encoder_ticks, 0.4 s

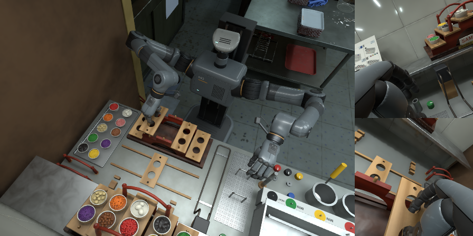R joints 117 83 -85 129 91 -85 81, 506 -152 946, -7 -1 -100, 98 -20 -6, 10, tips 17 28 123, 25 63 125, 6 45 67, -13 41 60. L joints 125 118 -100 108 -87 50 -145, 550 345 1022, 44 -19 -88, -89 -21 -41, 36, tips 17 -20 124, 26 -73 125, 6 -73 125, -15 -73 121. Torso joints 388. Base. Camera 980 220 1869, -49 -25 -84, -49 87 3
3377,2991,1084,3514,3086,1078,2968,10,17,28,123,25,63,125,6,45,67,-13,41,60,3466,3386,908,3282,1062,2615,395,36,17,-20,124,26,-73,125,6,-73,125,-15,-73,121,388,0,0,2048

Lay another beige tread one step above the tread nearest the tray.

3365,2995,1080,3531,3077,1085,2980,0,18,33,123,25,58,124,6,45,67,-13,41,60,3465,3386,908,3282,1061,2615,396,36,17,-20,124,26,-74,125,6,-73,125,-15,-73,121,388,0,0,2048
